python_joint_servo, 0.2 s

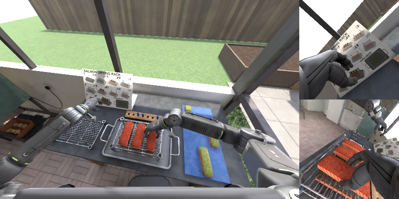R joints 43 39 -75 110 77 -51 -18, 356 -13 114, -23 9 -97, 19 98 5, 42, tips 13 10 105, 20 65 105, 5 65 106, -8 36 47, -18 35 43. L joints 2 59 -18 111 23 -34 36, 529 331 177, 39 -1 -92, -91 14 -39, 27, tips 13 -19 105, 20 -59 105, 6 -59 105, -8 -34 56, -18 -33 50. Torso joints 874. Base. Head 0 49. Camera 132 1 701, 66 0 -75, 0 -100 0
right.servo_j([0.756, 0.689, -1.304, 1.912, 1.338, -0.892, -0.309])
right.gripper.move(0.042)
right.move_thumb(0.013, 0.010, 0.105)
right.move_index(0.020, 0.065, 0.105)
right.move_middle(0.005, 0.065, 0.106)
right.move_ring(-0.008, 0.036, 0.047)
right.move_little(-0.018, 0.035, 0.043)
left.servo_j([0.028, 1.036, -0.310, 1.943, 0.393, -0.601, 0.635])
left.gripper.move(0.027)
left.move_thumb(0.013, -0.019, 0.105)
left.move_index(0.020, -0.059, 0.105)
left.move_middle(0.006, -0.059, 0.105)
left.move_ring(-0.008, -0.034, 0.056)
left.move_little(-0.018, -0.033, 0.050)
torso.move(0.874)
base.move(0.000, 0.000, 0.000)
head.move(0.000, 0.849)

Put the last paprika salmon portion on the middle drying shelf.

right.servo_j([0.743, 0.683, -1.309, 1.892, 1.335, -0.879, -0.329])
right.gripper.move(0.027)
right.move_thumb(0.013, 0.014, 0.105)
right.move_index(0.020, 0.063, 0.105)
right.move_middle(0.005, 0.063, 0.106)
left.move_ring(-0.008, -0.033, 0.055)
